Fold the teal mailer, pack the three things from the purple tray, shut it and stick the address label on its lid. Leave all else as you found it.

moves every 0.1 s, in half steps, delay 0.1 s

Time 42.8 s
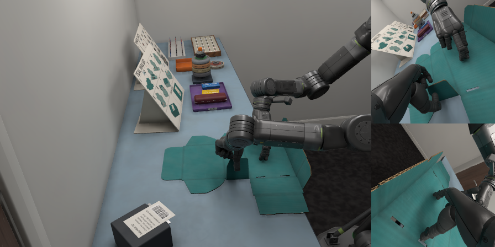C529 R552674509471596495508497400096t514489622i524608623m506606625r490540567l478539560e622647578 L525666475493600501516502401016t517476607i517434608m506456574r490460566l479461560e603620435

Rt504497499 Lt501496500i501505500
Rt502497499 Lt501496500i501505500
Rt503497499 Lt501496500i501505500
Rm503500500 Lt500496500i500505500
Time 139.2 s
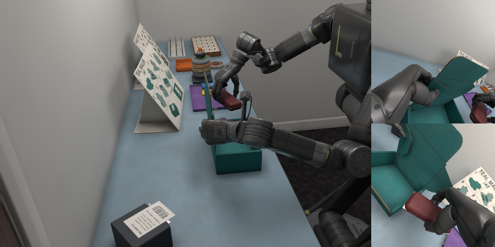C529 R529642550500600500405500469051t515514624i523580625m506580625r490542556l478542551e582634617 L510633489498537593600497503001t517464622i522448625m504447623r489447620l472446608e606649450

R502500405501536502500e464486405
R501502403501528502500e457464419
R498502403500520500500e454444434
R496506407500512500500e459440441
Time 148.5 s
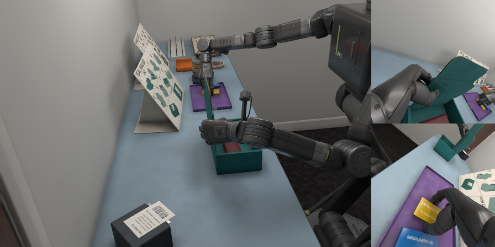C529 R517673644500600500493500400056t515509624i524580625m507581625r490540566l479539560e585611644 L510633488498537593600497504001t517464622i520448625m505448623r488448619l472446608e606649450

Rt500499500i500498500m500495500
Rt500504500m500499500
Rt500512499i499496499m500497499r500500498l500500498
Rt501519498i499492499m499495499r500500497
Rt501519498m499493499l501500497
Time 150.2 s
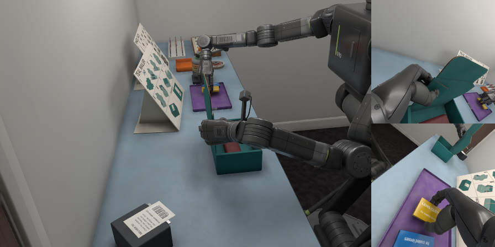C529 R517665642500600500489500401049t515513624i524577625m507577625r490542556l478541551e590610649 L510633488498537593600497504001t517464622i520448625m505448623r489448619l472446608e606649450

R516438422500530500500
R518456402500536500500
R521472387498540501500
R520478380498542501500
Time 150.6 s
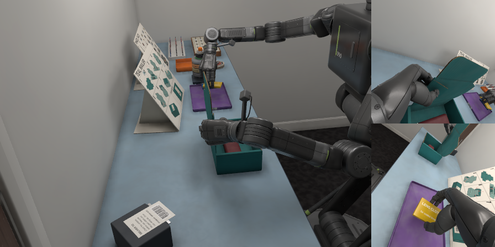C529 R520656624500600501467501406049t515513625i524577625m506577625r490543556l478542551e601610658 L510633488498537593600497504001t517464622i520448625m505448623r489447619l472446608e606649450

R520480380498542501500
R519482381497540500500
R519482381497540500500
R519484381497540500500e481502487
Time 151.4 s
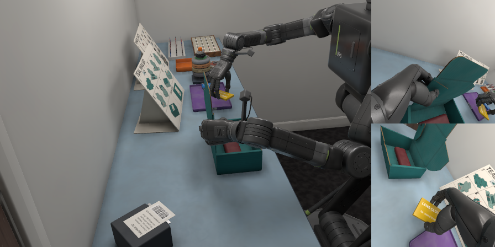C529 R528650578500600501423501437049t515513625i524577625m506577625r490543556l478542551e595613653 L510633488498537593600497504001t517464622i520448625m505448623r489447619l472446608e606649450

R510488383498542501500
R507494386500542500500
R504496385500542500500
R503500387500540500500
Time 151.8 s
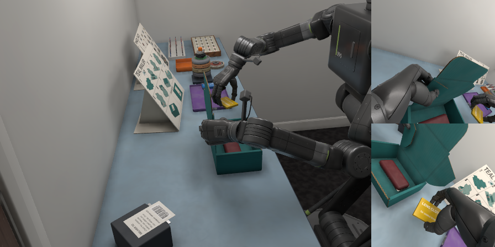C529 R529648558500600500409500458049t515513625i524577625m506577625r490543556l478542551e586618640 L510633488498537593600497504001t517464622i520448625m505448623r489447619l472446608e606649450

R503498387500540500500
R504498388500540500500e452510372
R504500391500534500500e461502374
R500502396501524502500e473500385
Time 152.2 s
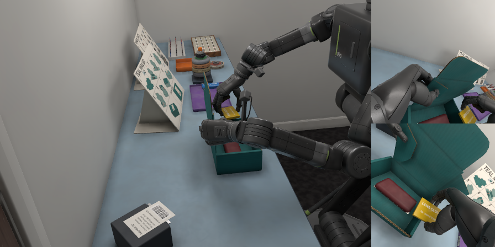C529 R529648536500600500401500484049t515513625i524577625m506577625r490543556l478542551e575622617 L510633488498537593600497504001t517464622i520448625m505448623r489447619l472446608e606649450

R498504400501516502500e482496390
R498506403500512500500e490494400
R498518419498508501500
R500536440
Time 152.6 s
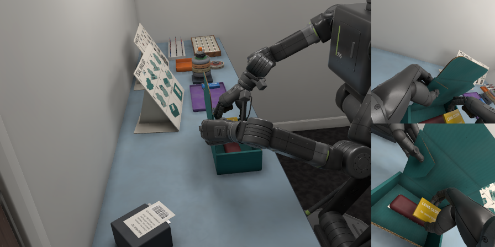C529 R528651514500600500400500495049t515513625i524577625m506577625r490543556l478542551e570622590 L510633488498536593600497504001t517464622i520448625m505448623r489447619l472446608e606649450

R501552466
R501558479
R500554490
R500542497
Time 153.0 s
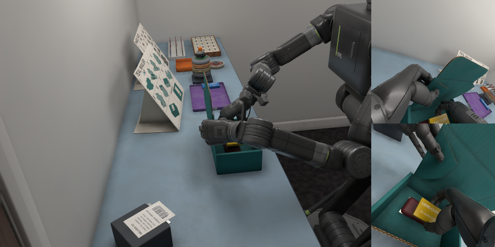C529 R528660509500600500400500496049t515513625i524577625m506577625r490543556l478542551e572625586 L510633488498536593600497504001t517464622i520448625m505448623r489447619l472446608e606649450

R501526502
R501510502
R501502502
hold
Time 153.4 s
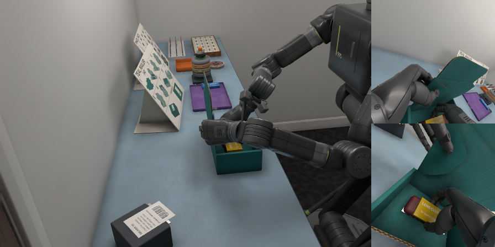C529 R528665508500600500400500495049t515513624i523577625m506577625r490543556l478542551e574627586 L510633488498537593600497504001t517464622i520448625m505448623r489447619l472446608e606649450

hold
R501498502t500513499i500493499m500494499
R498498501t500504500i500498500m500498500
Rt500499500i500501500m500501500
Rt500499500i500502500m500501500
R501496502t500499500i500502500m500502500
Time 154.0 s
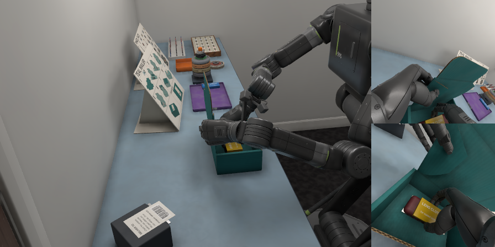C529 R528665508500600500400500495052t514511625i524577626m506578625r490543556l478542551e574627586 L510633488498536593600497504001t517464622i520448625m505448623r489447619l472446608e606649450

R501492502t500498500i500502500m500503500
R504472502t500495500i500507500m500507500r500499502l500499501
R508450506t501491500i500512500m500512500r500498504l500499503e487478506
R520432528t501487500i500516500m500515500r500497505l501498506
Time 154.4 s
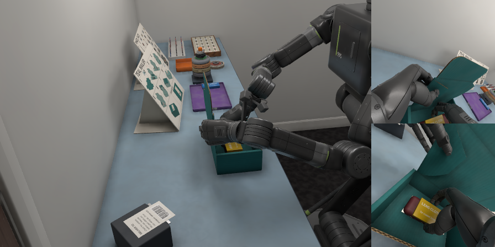C529 R528662508500600500400500495062t514506625i524584626m506584625r490543557l478541551e573626586 L510633488498536593600497504001t517464622i520448625m505448623r489447619l472446608e606649450

R530428553t500485499i500517500m500516500r500499506
R530442584t500489499i500509500m500513500
R519462606502498499500i500506499r500501503l500500502
R502482620504498499500r500500502l500500502e509496606
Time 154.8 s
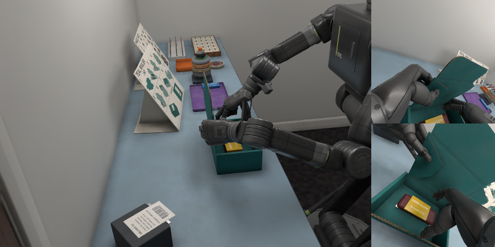C529 R533650517499600500400499495096t515491624i524602625m506602626r490541563l479539557e571624594 L510633488498536593600497504001t517464622i520448625m505448623r489447619l472446608e606649450

R489494623507498499500e514490605
R483498625510498500500r500499501l500500502e518488604
R482500623510498500500r500499501e524488599
R484498622510498500500e530484597
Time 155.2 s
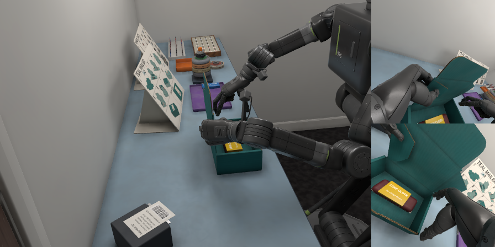C529 R532648540499600504400499494096t515489623i524604625m506605626r490541565l479539559e574623614 L510633488498537593600497504001t517464622i520448625m505448623r489447619l472446608e606649450

R482498620510500500500e535482593
R482500620510500500500e540480589
R482500620510498500500e545478587
R484502619508498501500e551478585
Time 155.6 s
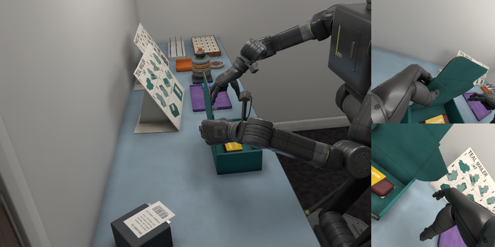C529 R528648567499599511400500493096t515489623i524604625m506605626r490540566l478539560e584618637 L510633488498537593600497504001t517464622i520448625m505448623r489447619l472446608e606649450

R487504619e559476584
R490506620503500500500
R489506623503500500500
R488506621503500500500
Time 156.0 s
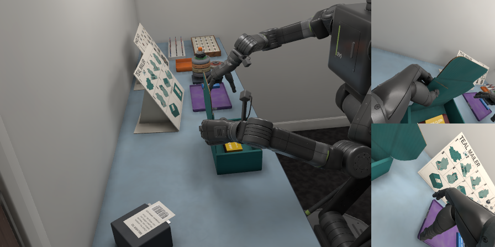C529 R526649588499599514400500492096t515489623i524604625m506605626r490540566l478539560e592615649 L510633488498537593600497504001t517464622i520448625m505448623r489447619l472446608e606649450

R489508623503500500500
R488506621503500500500
R490506620504500502500
R488506618506500501500
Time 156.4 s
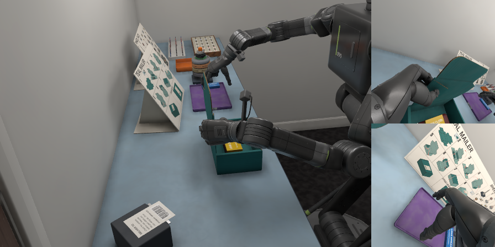C529 R524651612499599516400500492096t515489623i524604625m506605626r490540566l478539560e605609661 L510633488498537593600497504001t517464622i520448625m505448623r489447619l472446608e606649450

R488508621
R487506619503498500500e543466527
R488506621504498502500
R490508617
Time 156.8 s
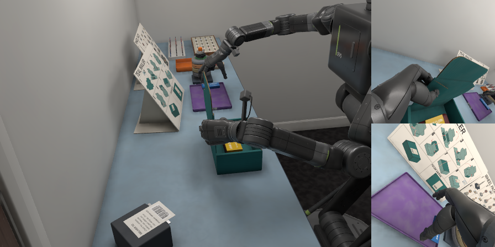C529 R521652636499598519400500491096t515489623i524604625m506605626r490540566l478539560e615603667 L510633488498537593600497504001t517464622i520448625m505448623r489447619l472446608e606649450

R491512609503500500500
R491524593
R493534570
R496528542
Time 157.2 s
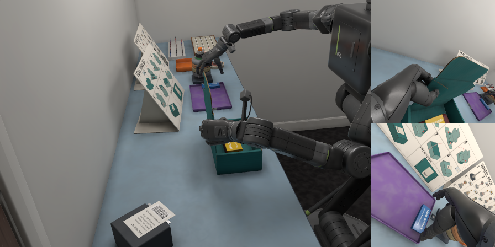C529 R520655658498598520400500491096t515489623i524604625m506605626r490540566l478539560e620600670 L510633488498537593600497504001t517464622i520448625m505448623r489447619l472446608e606649450

hold
hold
hold
hold
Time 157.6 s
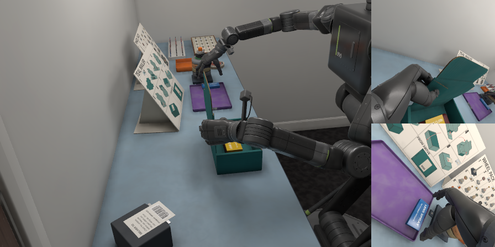C529 R519659663498598520400500491096t515489623i524604625m506605626r490540566l478539560e620601670 L510633488498537593600497504001t517464622i520448625m505448623r489447619l472446608e606649450

hold
R501520494
R499540493
R499552493
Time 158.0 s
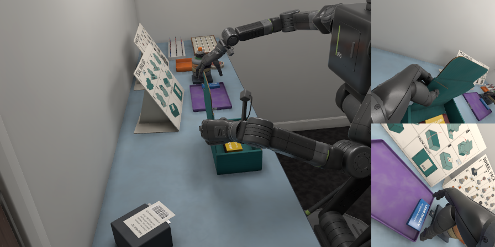C529 R519663663498598520400500491096t515489623i524604625m506605626r490540566l478539560e620602669 L510633488498537593600497504001t517464622i520448625m505448623r489447619l472446608e606649450

R499546496
R500542497
R500536497
R502522499
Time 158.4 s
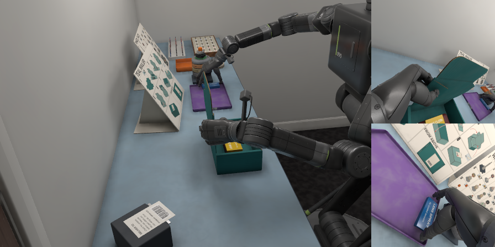C529 R519671662498598520400500491096t515489623i524604625m506605626r490540566l478539560e619605668 L510633488498537593600497504001t517464622i520448625m505448623r489447619l472446608e606649450

hold
R502500499
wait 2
R499498498t500508501i500493501m500496500
hold
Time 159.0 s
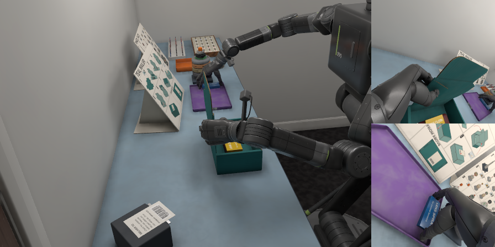C529 R519673662498598520400500491096t515489623i524604625m506605626r490540566l478539560e618606668 L510633488498537593600497504001t517464622i520448625m505448623r489447619l472446608e606649450

Rt500507500i500494500m500496500
R502498499t500499500i500499500m500495500
Rt500499500i500500501
Rm500495500
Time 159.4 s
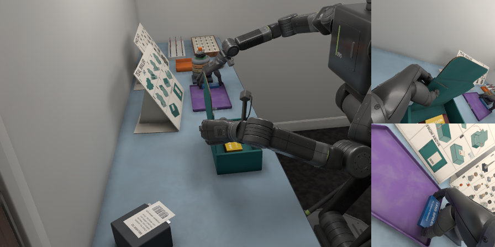C529 R519673662498598520400500491089t515495624i524600625m506599625r490540566l478539560e618606668 L510633488498537593600497504001t517464622i520448625m505448623r489447619l472446608e606649450

Rt500509501i500495500m500499500l500500499
Rt500517501i500492500m500497500r500500497l501500497
Rt500522501i499490501m500493500
Rt500519501m500491500r500500497l501501497
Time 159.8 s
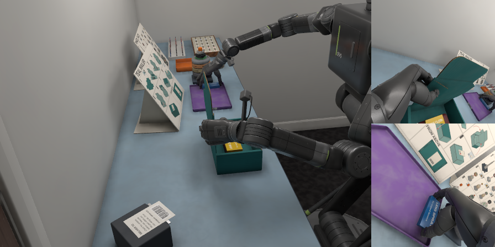C529 R519673662498598520400500491085t515498624i524598625m506599625r490540564l479539558e618606668 L510633488498537593600497504001t517464622i520448625m505448623r489447619l472446608e606649450

Ri499488502m500489500r500500497l501500497
Rt500518501r500500497l500500498
Rr500500497l500500498
hold
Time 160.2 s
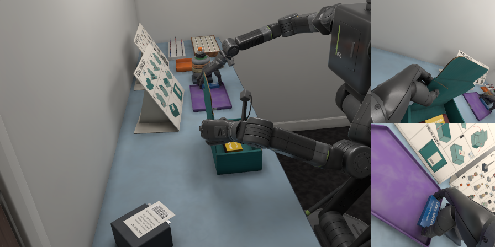C529 R519673662498598520400500491085t515498624i523598625m506598625r490540560l479540554e618606668 L510633488498537593600497504001t517464622i520448625m505448623r489447619l472446608e606649450

Rt500519501r500501497l500501498
R500494497
R501474494
R501448486i500489501r499501499l500501498
R504426461
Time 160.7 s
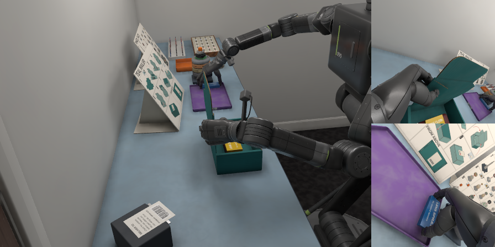C529 R519671662498598520400500491085t515498624i524598625m506598625r491541557l479541552e619605668 L510633488498537593600497504001t517464622i520448625m505448623r489447619l472446608e606649450

R507422430500502500500
R509440404t501520501r500502499
R511462390e478500492
R514482382
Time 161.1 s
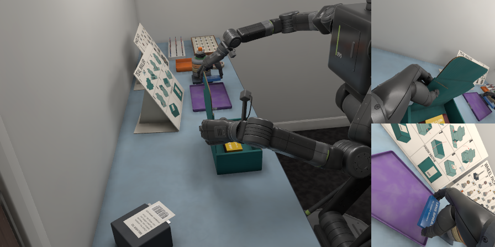C529 R520657648498598520400500492085t515498624i524597625m506598625r490542556l478541551e618603669 L510633488498537593600497504001t517464622i520448625m505448623r489447619l472446608e606649450

R512484379
R513486381
R513486381500502500500
R513486381
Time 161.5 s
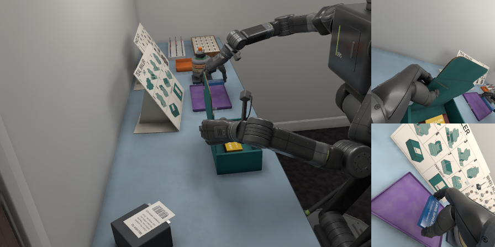C529 R523654625498598521400500492085t515498624i524597625m506598625r490543556l478541551e610607664 L510633488498537593600497504001t517464622i520448625m505448623r489447619l472446608e606649450

R513484381
R512484382
R513486381
R513486381e431524432
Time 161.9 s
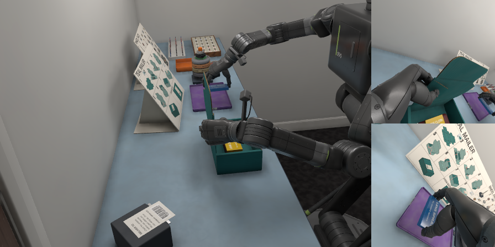C529 R525652604498598521400500493085t515498624i524597625m506598625r490543556l478541551e601613657 L510633488498537593600497504001t517464622i520448625m505448623r489447619l472446608e606649450

R514486382e431520425
R514484382e431518417
R514486382500502500500e435518408
R510490380t502520501i499490501e439514400
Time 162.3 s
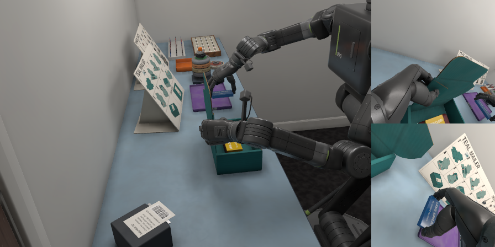C529 R527650581498598521400500493085t515498624i524597625m506598625r490543556l478541551e587617643 L510633488498537593600497504001t517464622i520448625m505448623r489447619l472446608e606649450

R506494381
R504498382
R505498380
R505498380500502500500
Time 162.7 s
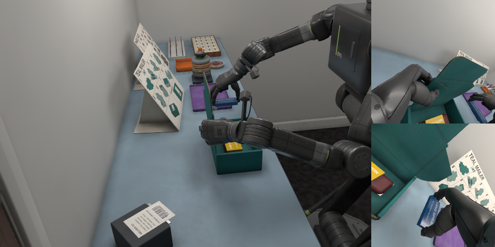C529 R529648557499598521400500494085t516498624i524597625m506598625r490543556l478541551e576620623 L510633488498537593600497504001t517464622i520448625m505448623r489447619l472446608e606649450

R504498382e466482393
R504500385e469468399
R503500394e478472404 Lr499502499
R504504398e491486404
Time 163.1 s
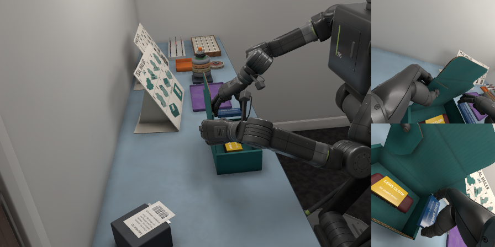C529 R529649531499598521400500495085t516498624i524597625m506598625r490543556l478541551e568617596 L510633488498537593600497504001t517464622i520448625m505448623r489447619l472446608e606649450

R502506405e499490408
R504518417e500482425
R502530433e499476442 Lr500503498
R503544456e498478463
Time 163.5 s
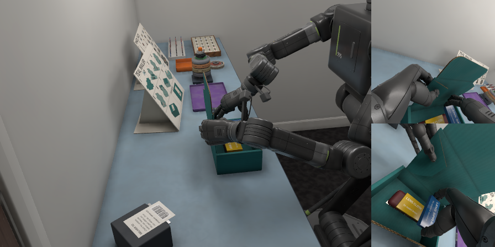C529 R529651515499598521400500495085t516498624i524597625m506598625r490543556l478541551e568615583 L510633488498536593600497504001t517464622i520448625m505448623r488447619l472446608e606649450

R501550476e499488480
R501544492e498492491
R502536499e499496498
R501520502e500500500
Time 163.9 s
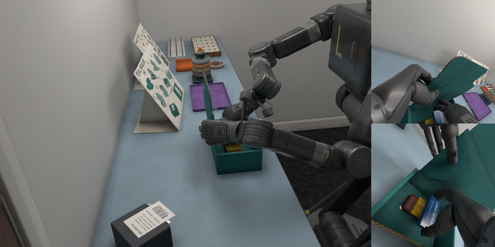C529 R529661508499598521400500495085t516498624i524597625m506598625r490543556l478541551e568611578 L510633488498536593600497504001t517464622i520448625m505448623r488448619l472446608e606649450

Rt500520501e502504499
hold
hold
hold
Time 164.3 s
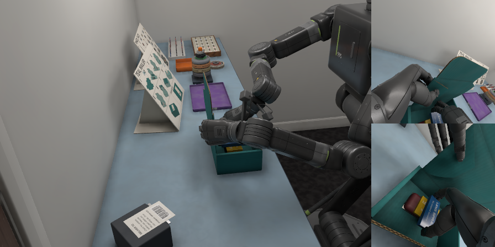C529 R529662508499598521400500495085t516498624i524597625m506598625r490543556l478541551e568612578 L510633488498536593600497504001t517464622i520448625m505448623r488448619l472446608e606649450

hold
R501500504
hold
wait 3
Re512528498
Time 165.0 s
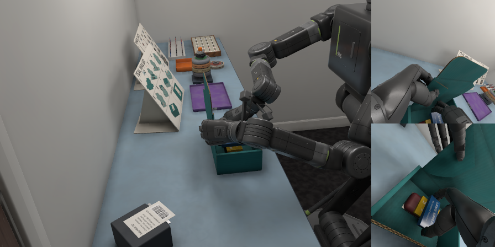C529 R529663508499598521400500495085t516498624i524597625m506598625r490543556l478541551e568612578 L510633488498536593600497504001t517464622i520448625m505448623r488448619l472446608e606649450

Re523556494
Re535574489
Re540574483
Rt499519501e545568479
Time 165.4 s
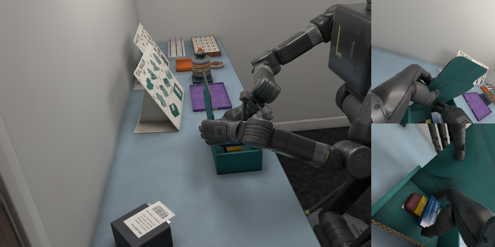C529 R529663508499598521400500495085t516498624i524597625m506598625r490543556l478541551e571620577 L510633488498536593600497504001t517464622i520448625m505448623r488448619l472446608e606649450

Re547564475
Re550558469
Re553556464
Re544540469
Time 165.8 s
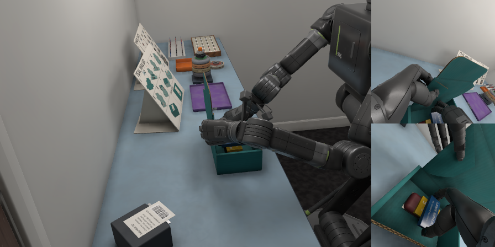C529 R529663508499598521400500495085t514498624i524597625m506598625r490543556l478541551e580633573 L510633488498536593600497504001t517464622i520448625m505448623r488447619l472446608e606649450

hold
hold
R500498503
Rt502519501i500491501
hold
